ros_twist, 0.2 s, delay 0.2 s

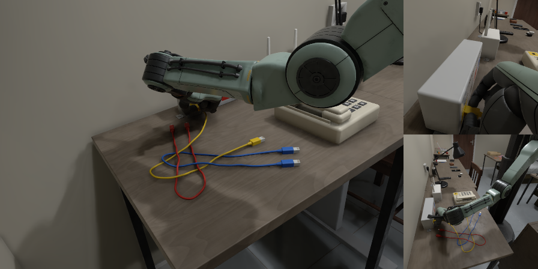R 358 -644 783, 5 -49 -87, -98 -18 5, 2, tips 22 40 128, 25 69 131, 8 54 76, -14 52 67. Base. Camera 542 133 1172, -20 -84 -51, -95 29 -11

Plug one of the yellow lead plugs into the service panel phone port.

twist: {linear: {x: 0.001, y: -0.006, z: 0.001}, angular: {x: 0.00, y: -0.03, z: -0.01}}
gripper: {position: 0.000}
thumb: {thumb_x: -0.009, thumb_y: 0.002, thumb_z: 0.002}
index: {index_x: 0.000, index_y: 0.000, index_z: 0.000}
middle: {middle_x: 0.000, middle_y: 0.000, middle_z: 0.000}
ring: {ring_x: 0.000, ring_y: 0.000, ring_z: 0.000}
cmd_vel: {linear: {x: 0.000, y: 0.000}, angular: {z: 0.00}}
